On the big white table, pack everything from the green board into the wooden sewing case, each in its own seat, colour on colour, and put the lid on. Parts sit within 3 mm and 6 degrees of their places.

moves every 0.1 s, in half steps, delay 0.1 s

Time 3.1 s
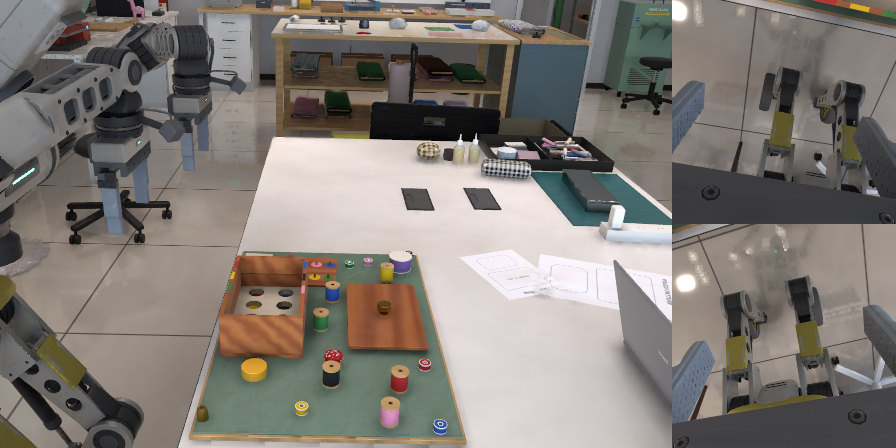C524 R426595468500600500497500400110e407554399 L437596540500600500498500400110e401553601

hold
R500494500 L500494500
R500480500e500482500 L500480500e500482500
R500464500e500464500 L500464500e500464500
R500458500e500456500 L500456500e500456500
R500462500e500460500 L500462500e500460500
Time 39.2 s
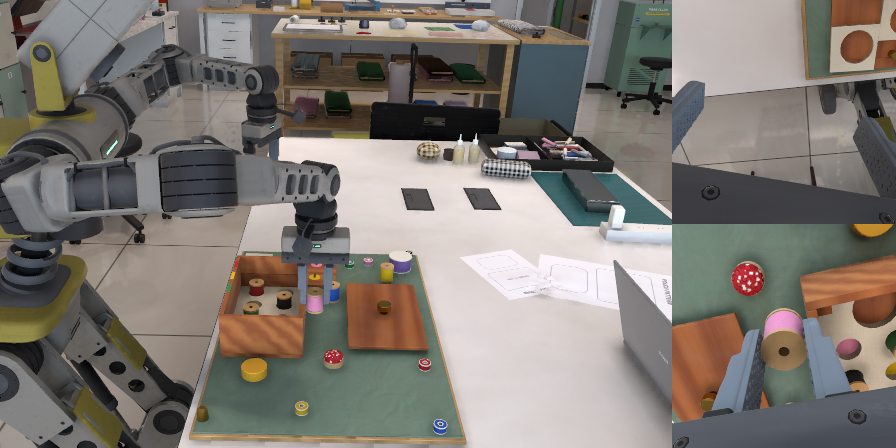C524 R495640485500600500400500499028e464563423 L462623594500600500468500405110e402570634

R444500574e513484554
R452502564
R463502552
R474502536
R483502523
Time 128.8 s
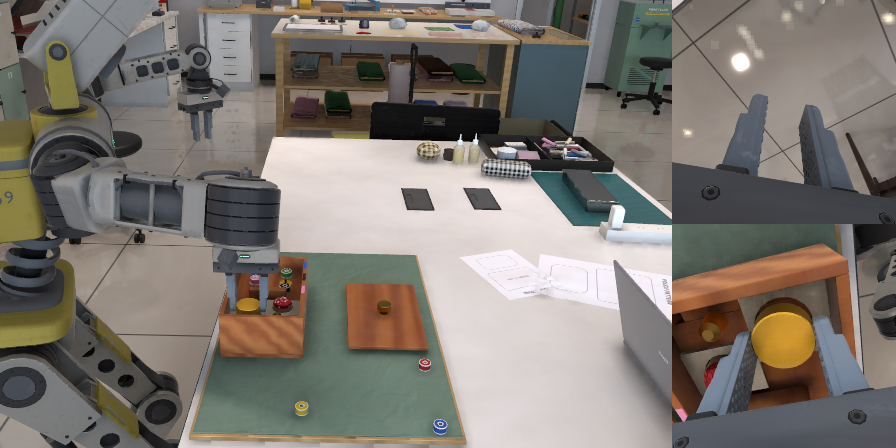C524 R467651491500600500400500499042e477574423 L414623662500600500429500430025e349581632

R500506500
hold
hold
R500500500500500500510
R500500500500500500506
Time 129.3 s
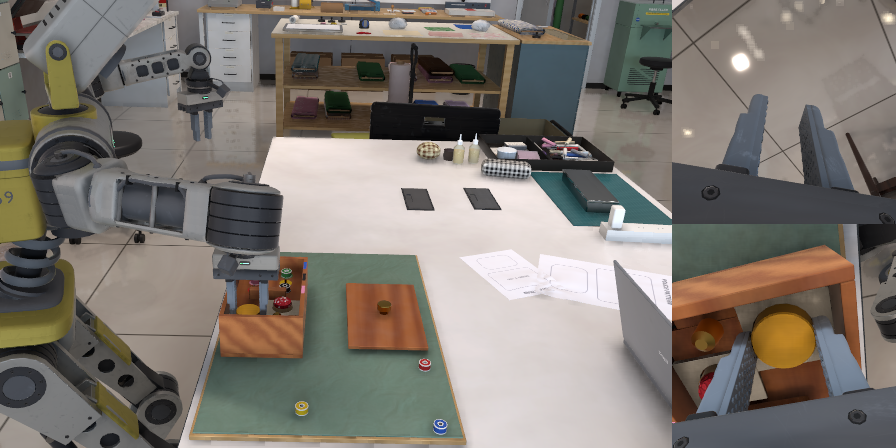C524 R467653491500600500400500499042e477575423 L414623662500600500429500430025e349581632

hold
hold
R500498500
R500482500
R501464498
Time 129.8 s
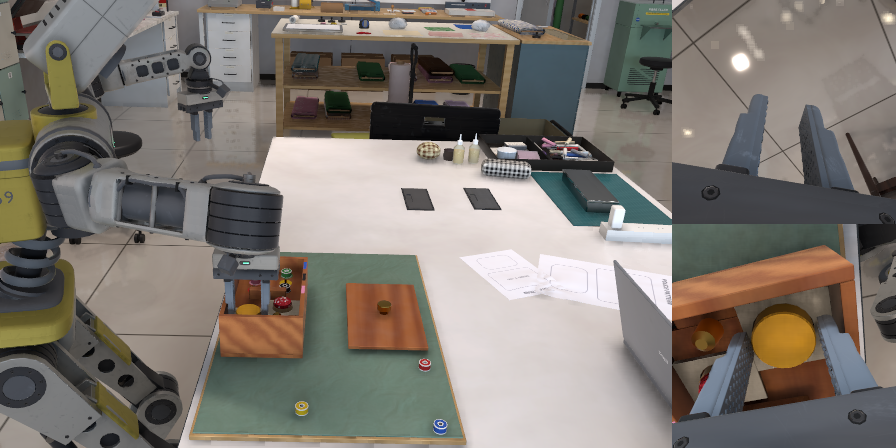C524 R467652491500600500400500499048e477575423 L414623662500600500429500430025e349581632

R505446491
R513442479
R529466452
R543498428
R550520415e441518425
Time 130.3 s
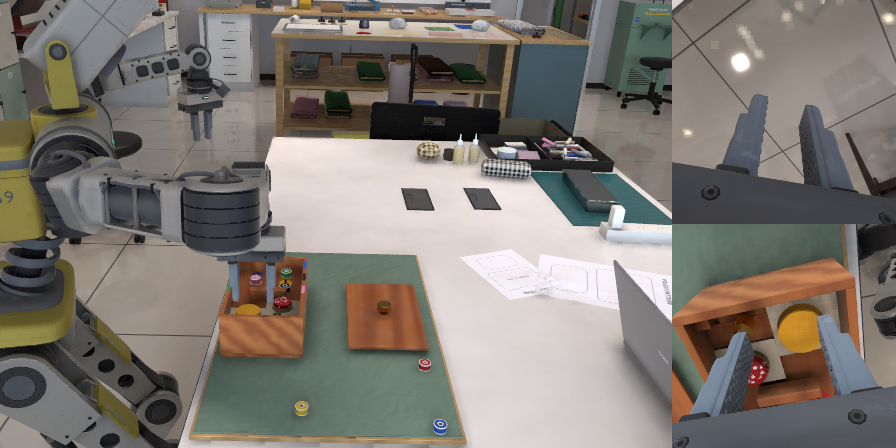C524 R471641484500600500400500499048e472571415 L414623662500600500429500430025e349581632

R551528414500500500489e442520437
R550530415
R548532414
R546532418
R545528424
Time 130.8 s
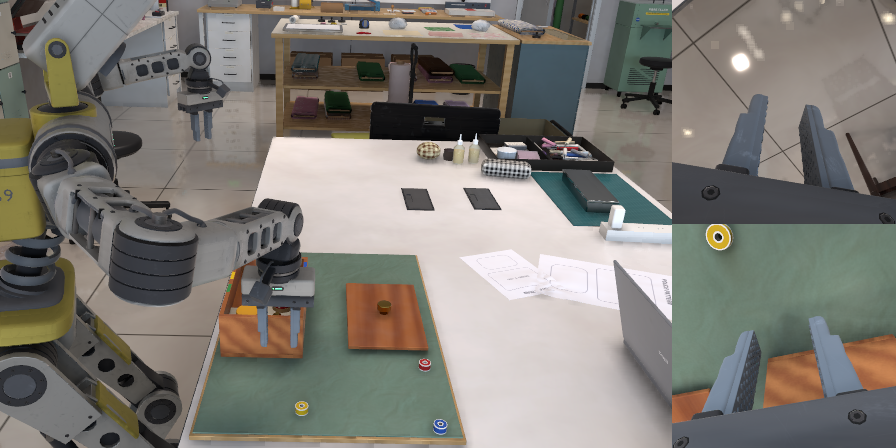C524 R484649461500600501400500499037e456577398 L414623662500600500429500430025e349580632

R540526435
R532520447
R521514463
R514508478
R508504488
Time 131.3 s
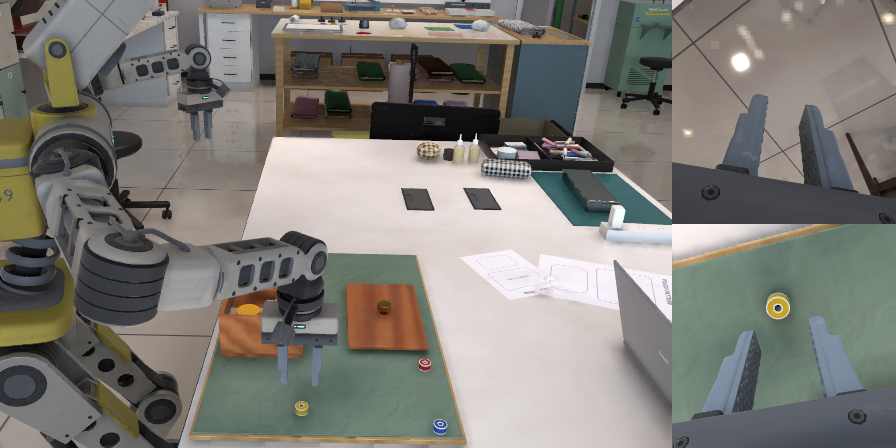C524 R493655446500600500400500499037e449580393 L414623662500600500429500430025e349580632

hold
hold
hold
R499518502
R499538502
R499548502
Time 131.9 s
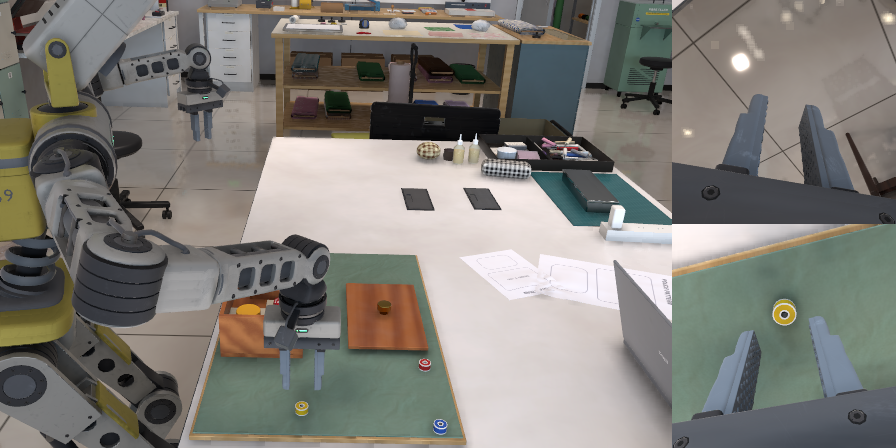C524 R493656446500600500400500499037e449580393 L414623662500600500429500430025e349580632

R500548500
R500536500
R500522500
R500510500498498499500
hold
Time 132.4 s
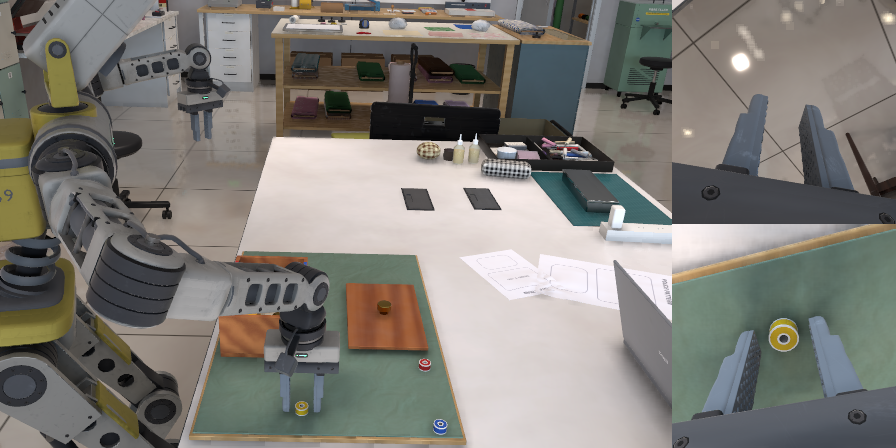C524 R493667446500600500400500499037e452581395 L414623662500600500429500430025e349580632

R500500500500500500500
R500500500500500500479
hold
hold
hold
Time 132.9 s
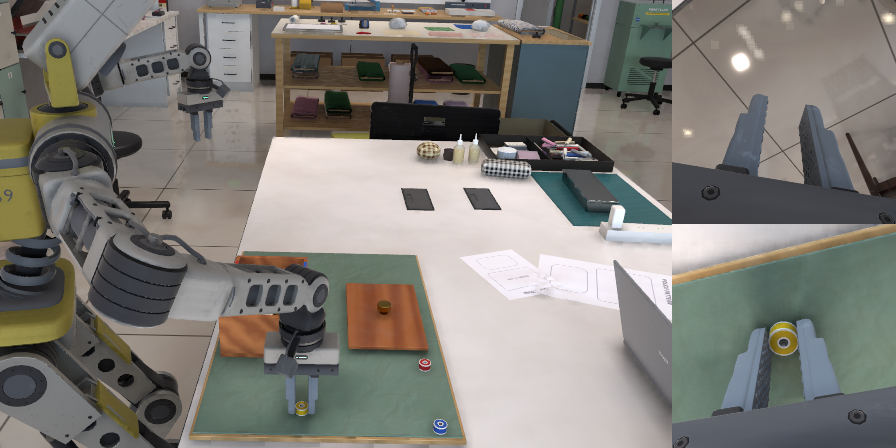C524 R493667446500600499400500498020e452581395 L414623662500600500429500430025e349580632

hold
R500498500500500500494
hold
R500500500
hold
R500498500
R500482504
R499464511
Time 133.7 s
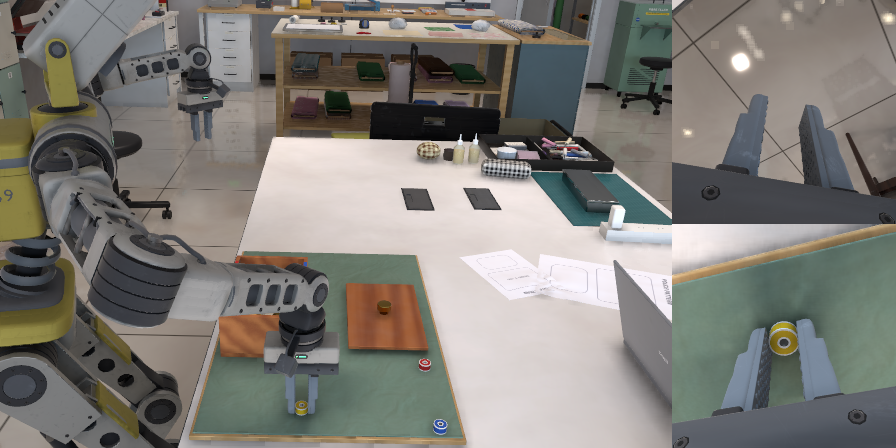C524 R493666446500600499400500498020e452581395 L414623662500600500429500430025e349580632

R495452527
R492446547
R489446571e532478525
R487446583e545472534
R487446588e552470544
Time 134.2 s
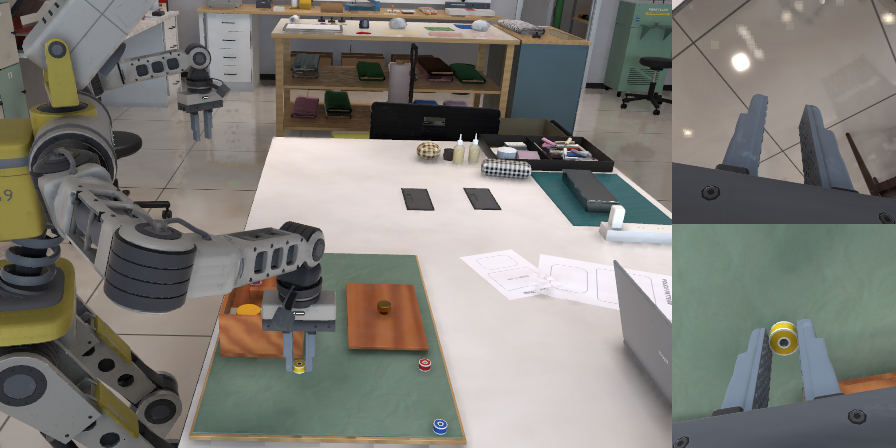C524 R491653458500600499400500498020e455579397 L414623662500600500429500430025e349580632

R485448591e552472549
R485458596e555472559
R484472597e558478572
R485486600e557478583
R483498604
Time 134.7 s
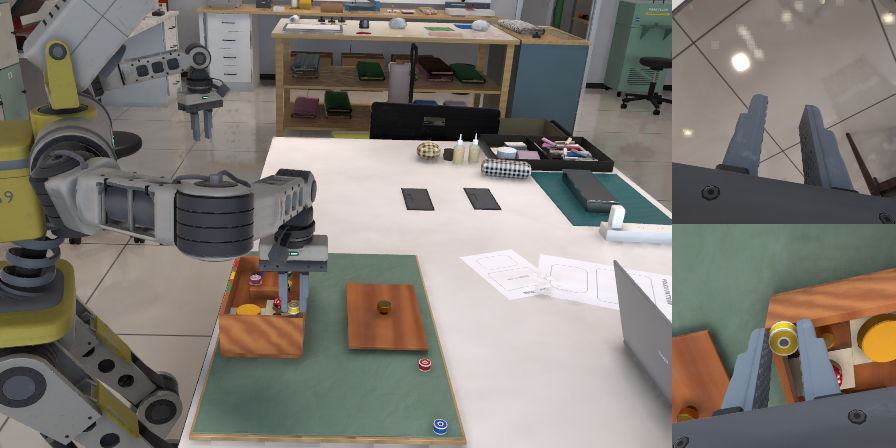C524 R487642483500600499400500498020e470571413 L414623662500600500429500430025e349581632

R483502604
R483504604
R484504602
R484502597
R486502580e514496579
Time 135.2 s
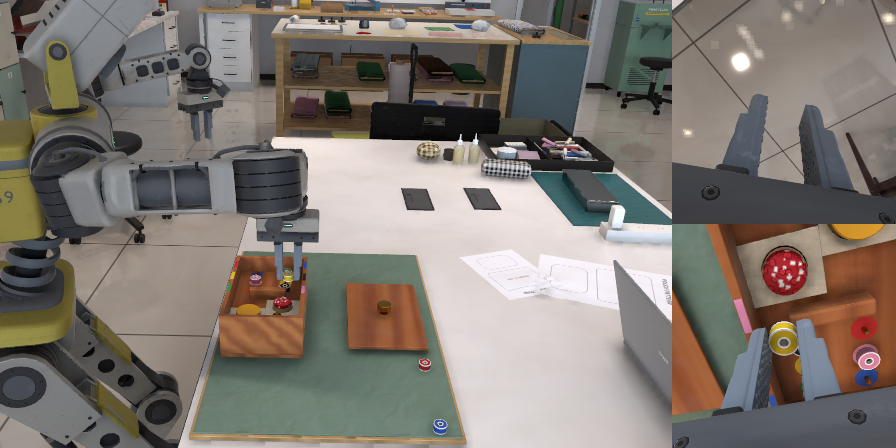C524 R483643511500600499400500498020e482569439 L414623662500600500429500430025e349581632

R490500564
R493500546
R496502529
R498502513
hold
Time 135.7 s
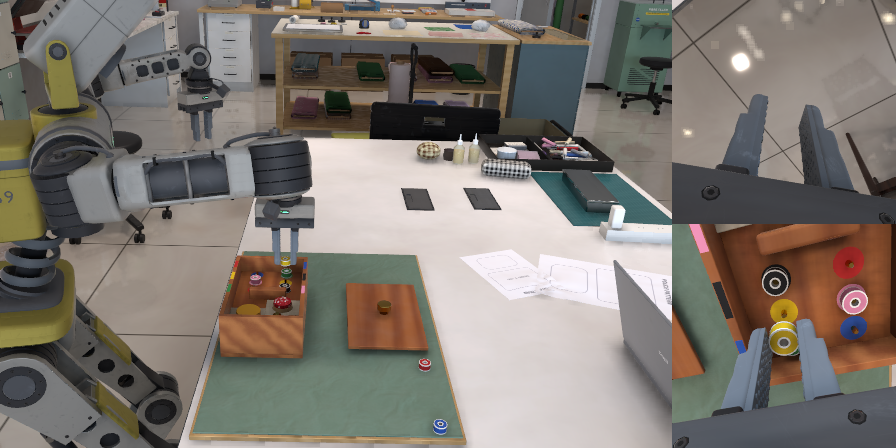C524 R481643525500600499400500498020e484569455 L414623662500600500429500430025e349581632

hold
hold
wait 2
R502518501
R502536501
R500546500502500501500
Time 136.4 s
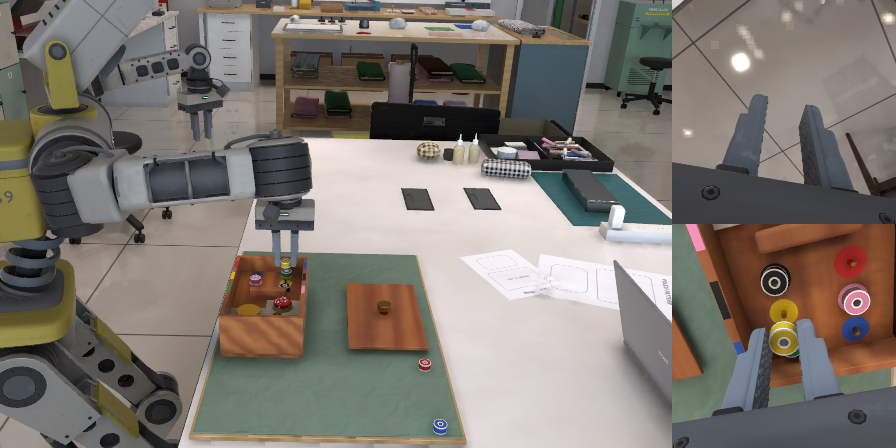C524 R481646525500600499400500498020e484570456 L414623662500600500429500430025e349581632

R500542500
R500528500
R500516500
R500508500
hold
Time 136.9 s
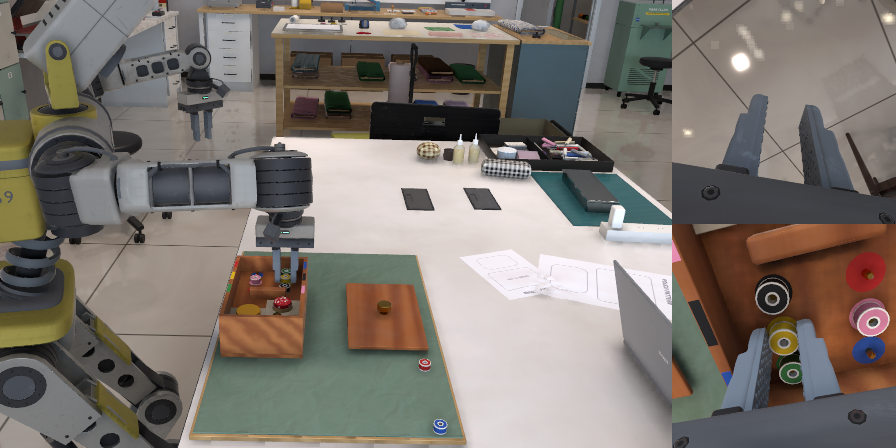C524 R481654525500600500400500498020e485575456 L414623662500600500429500430025e349581632

hold
hold
R500500500500500500510
R500500500500500500505
hold
hold
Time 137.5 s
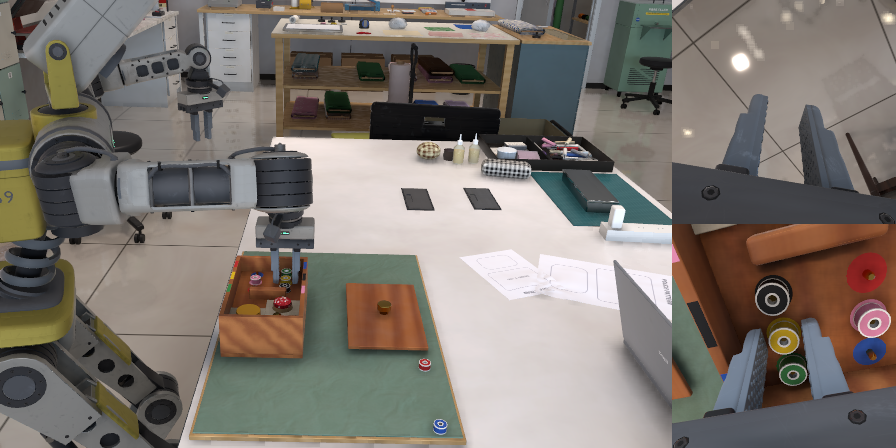C524 R481654525500600500400500498025e485575456 L414623662500600500429500430025e349581632

R500490500
R500474500
R500452500
R503436499
R517442488
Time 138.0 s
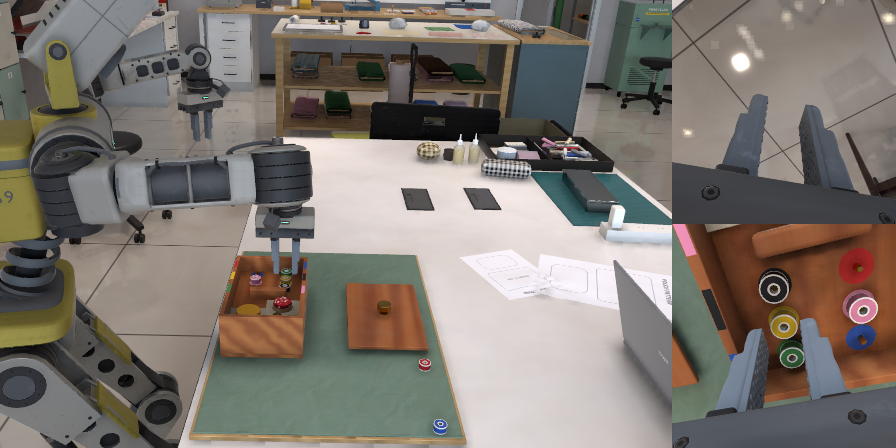C524 R481646525500600500400500498025e485573455 L414623662500600500429500430025e349581632

R543468468
R566494450e495494453
R576512442
R579518441500502500512
R579520441
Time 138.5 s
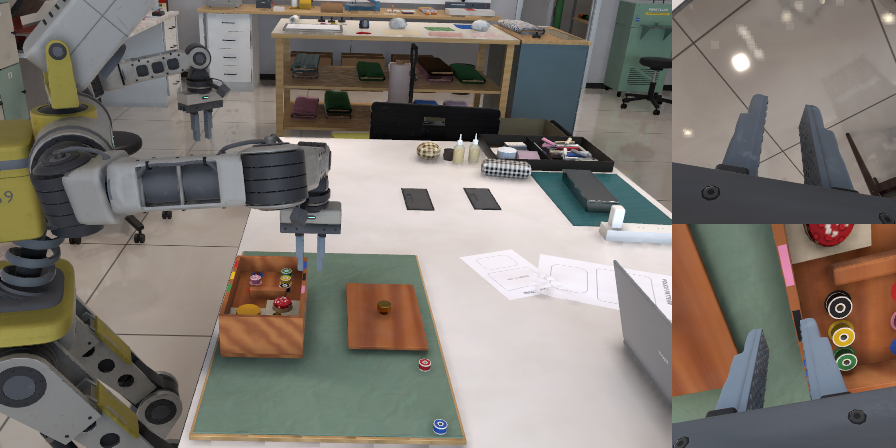C524 R495642514500600500400500498027e483569446 L414623662500600500429500430025e349581632

R579520441
R579520441
R577522441
R579520441
R579520441
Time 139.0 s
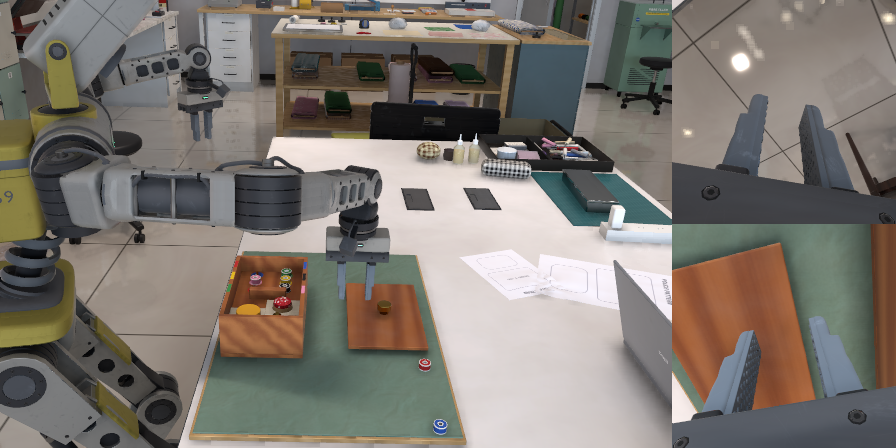C524 R517647498499600500400499499037e482574437 L414623662500600500429500430025e349581632

R579520441
R577520441
R575518444
R567516451
R557514459
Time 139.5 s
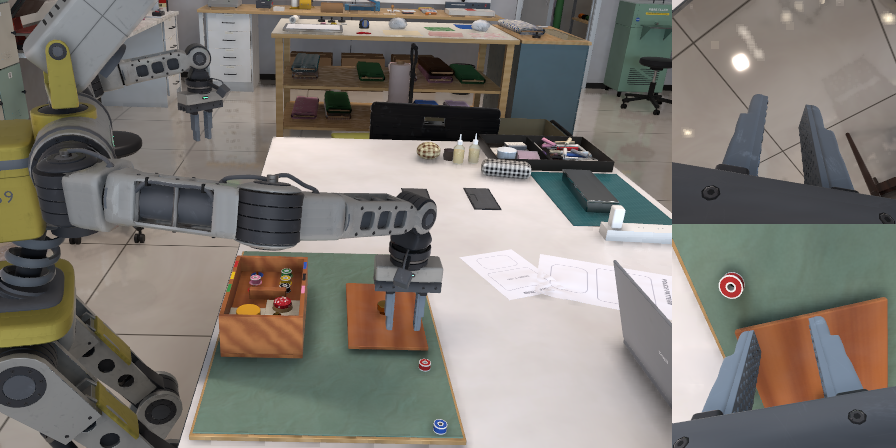C524 R537653482499600500400499499037e483580438 L414623662500600500429500430025e349581632

R543510468
R529508479
R516504490
R506502496
R501500498
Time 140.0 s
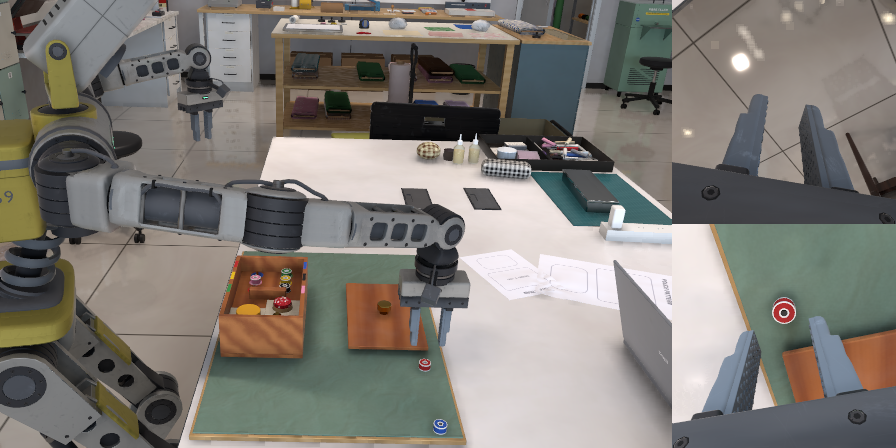C524 R546655476500600500400500499037e484584443 L414623662500600500429500430025e349581632

hold
hold
R500520500
R499538502
R497550501
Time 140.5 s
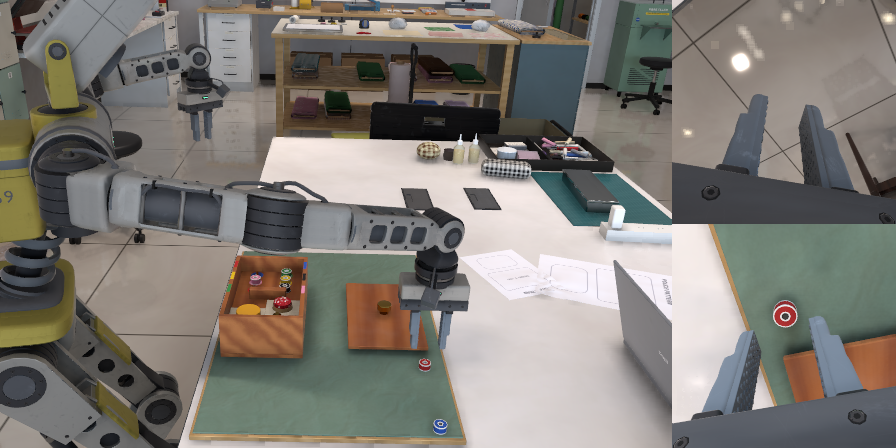C524 R546658476500600500400500499037e484584443 L414623662500600500429500430025e349581632

R500546500
R500536500
R500522500
R500510500
hold
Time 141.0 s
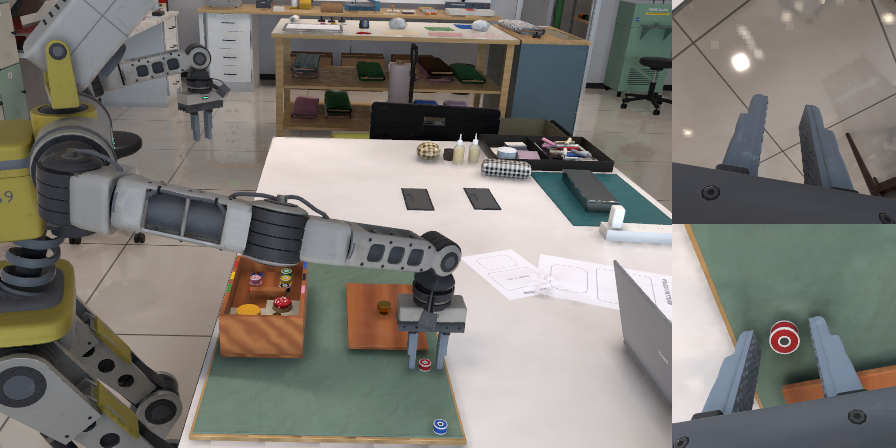C524 R546667476500600500400500499037e484590446 L414623662500600500429500430025e349581632

hold
R500500500500498500479
hold
hold
hold
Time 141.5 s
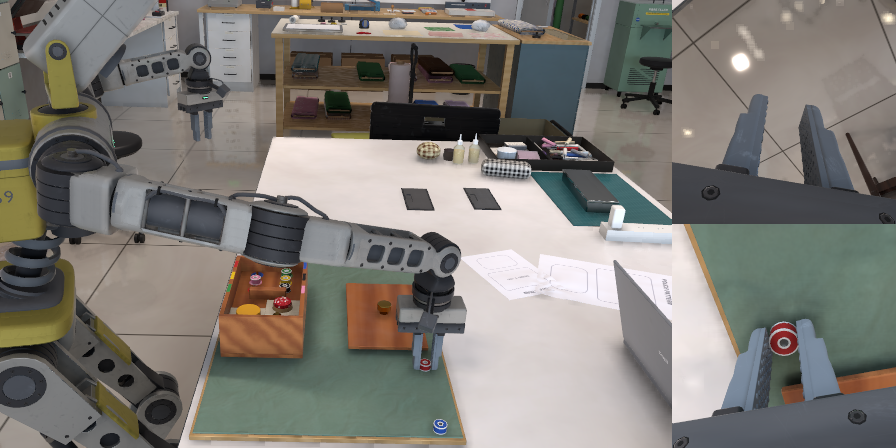C524 R546667476500600500400500498020e484590446 L414623662500600500429500430025e349581632

hold
R499500502500502500495
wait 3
R497482501
R491466504
R473458513e495460466
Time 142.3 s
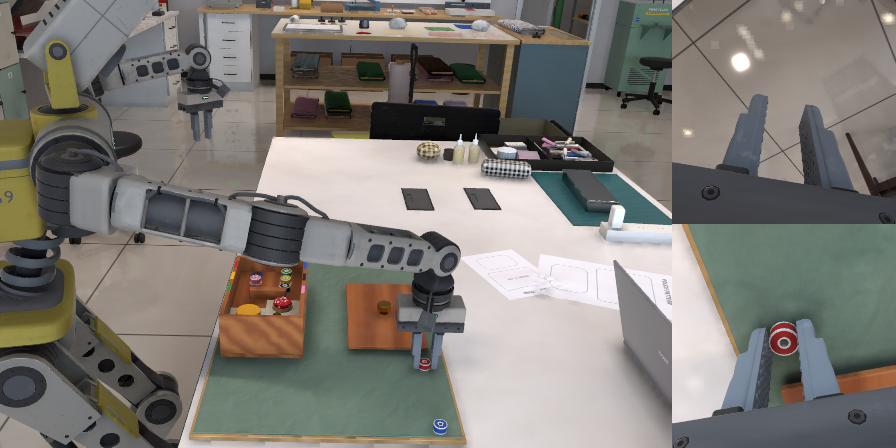C524 R545666476500600500400500499020e484590445 L414623662500600500429500430025e349581632

R452458523
R434462534500500500500
R419468540
R415470544
R415470544
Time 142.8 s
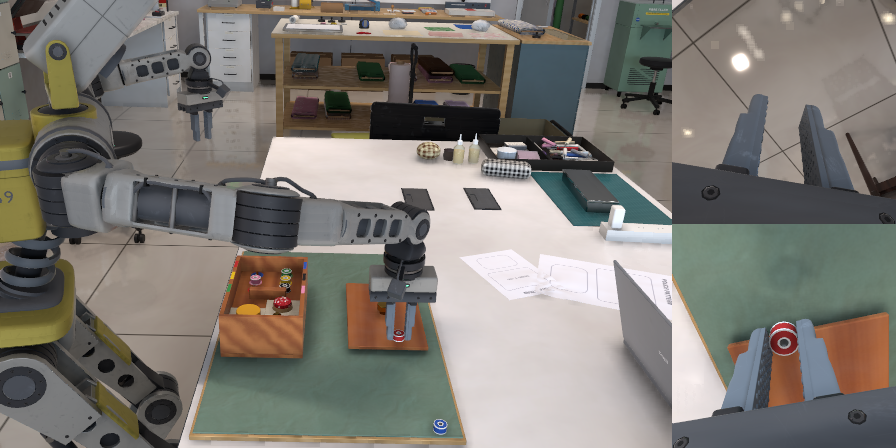C524 R531655483501600500400501499020e482580435 L414623662500600500429500430025e349581632

R413470543
R413470543
R415468544
R415470544
R415476544e503480515
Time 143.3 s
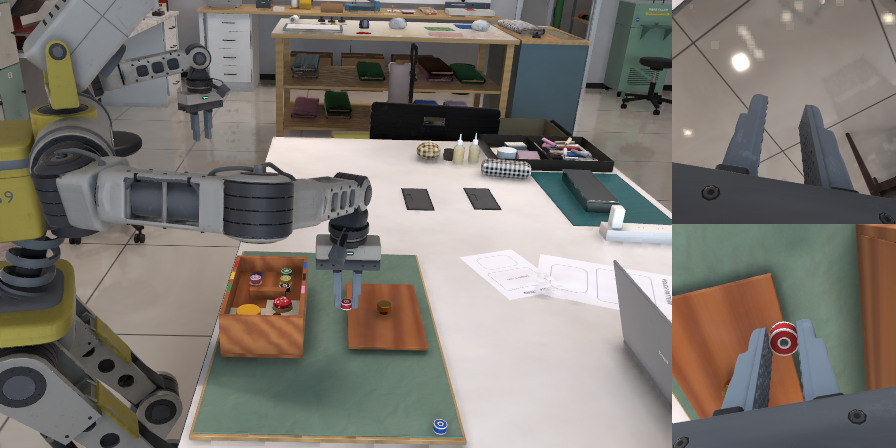C524 R508647495501600500400501499020e480574431 L414623662500600500429500430025e349581632

R412484545e505480521
R412492545e508488529
R410498544e510492539
R412498545
R417498543
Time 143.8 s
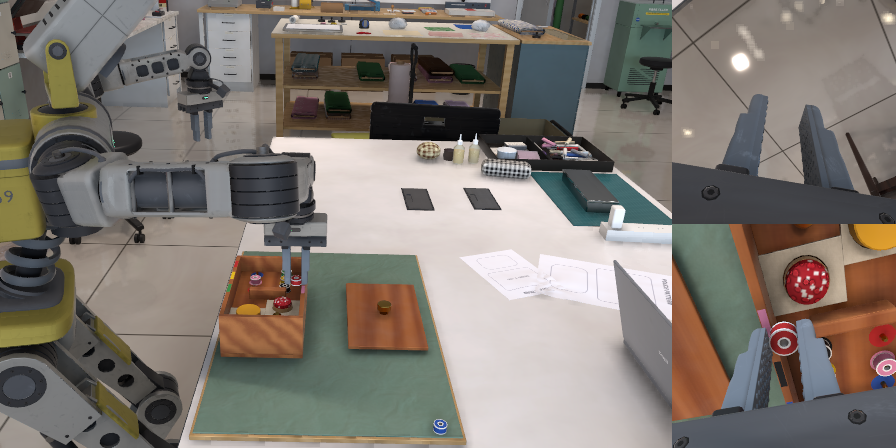C524 R485643507501600500400501499020e482570437 L414623662500600500429500430025e349581632

R430500536
R443500529
R461500520
R476500512
R488500505
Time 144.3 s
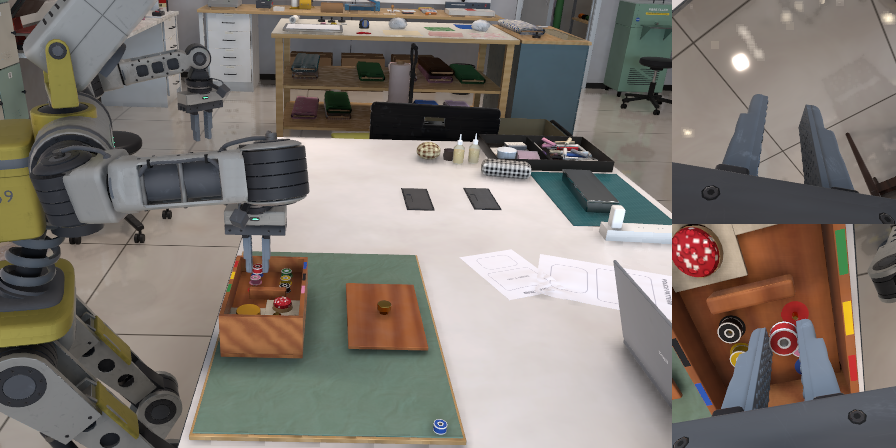C524 R467643516500600500400500499020e484569448 L414623662500600500429500430025e349581632

hold
hold
hold
R500520500
R499540502
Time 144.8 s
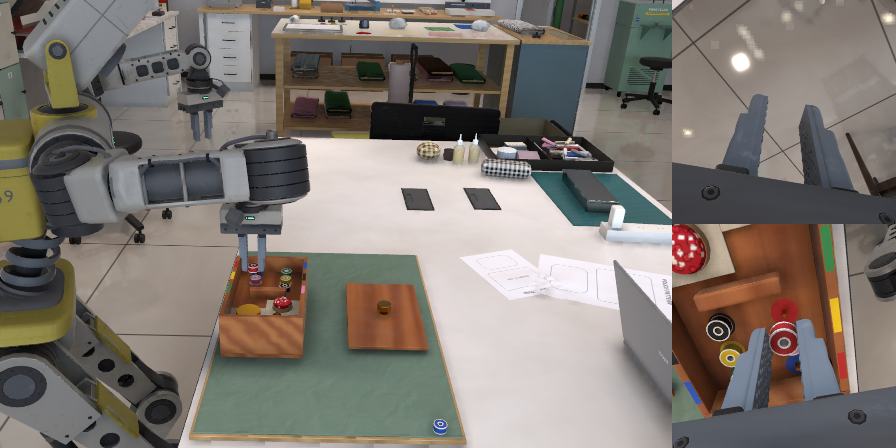C524 R466643517500600500400500499020e484569449 L414623662500600500429500430025e349581632

R499546502
R502540501
R500530500
R500518500
hold
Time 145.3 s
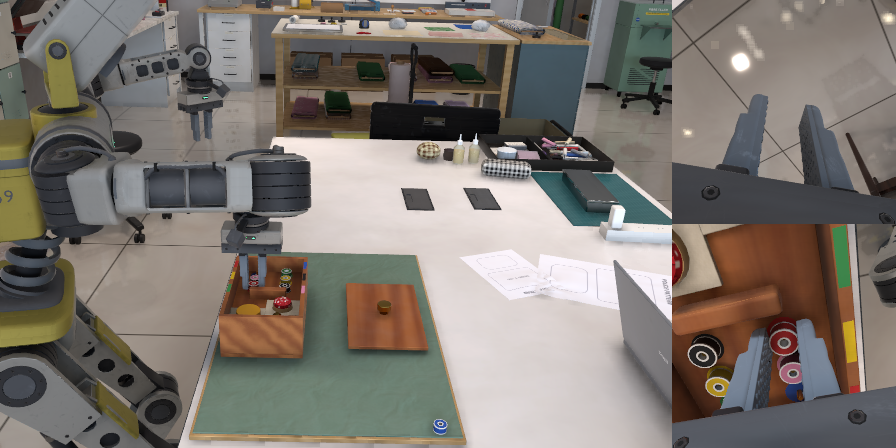C524 R466653517500600500400500499020e485574451 L414623662500600500429500430025e349581632

hold
R500500500500500500510
R500500500500500500505
R500498500
R500482500
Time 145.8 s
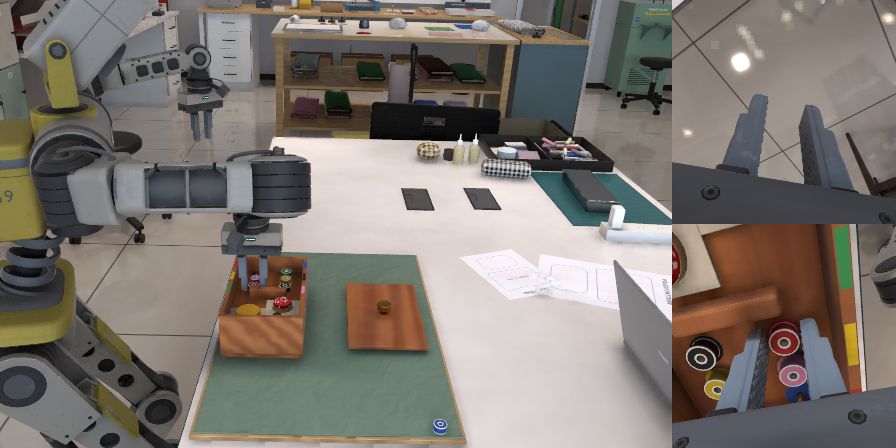C524 R466654517500600500400500499025e485575451 L414623662500600500429500430025e349581632

R501462498e496472494
R505442494
R516434486
R540454462
R563482438
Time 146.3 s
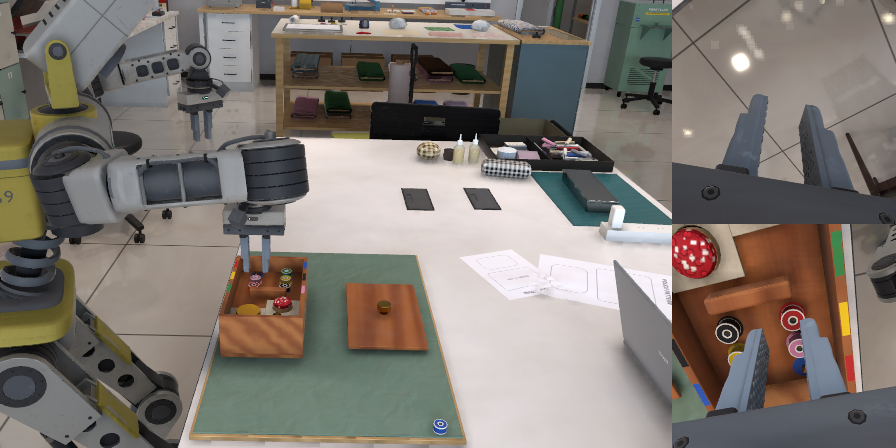C524 R468641514500600500400500499025e484568448 L414623662500600500429500430025e349581632

R576502426
R578508425500500500512
R576510424e474508428
R576510424e473504442
R576510426
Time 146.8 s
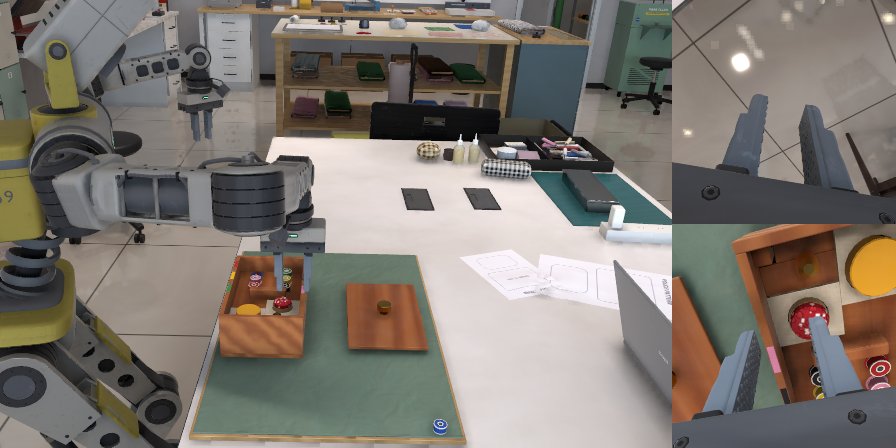C524 R488642495500600501400500499037e478570427 L414623662500600500429500430025e349581632

R577510427
R578512425
R576514426
R576518426
R576518426
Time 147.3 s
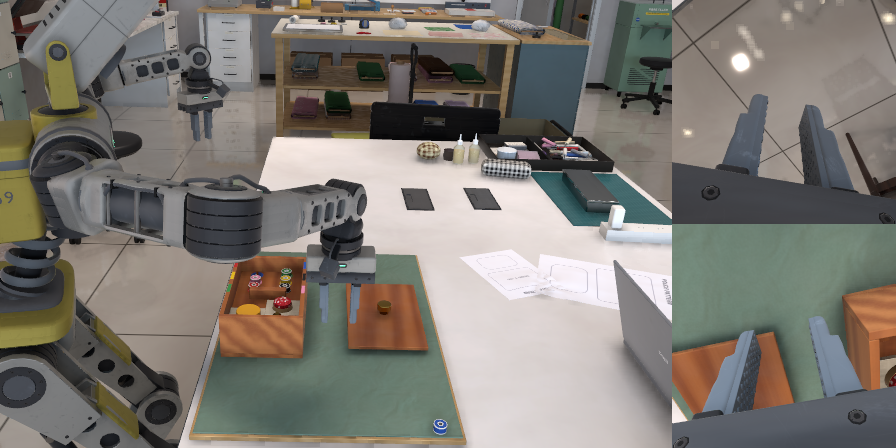C524 R509645475500600501400500499037e472573415 L414623662500600500429500430025e349581632

R576518426
R576518426e504504504
R576520429
R576518429
R573520427
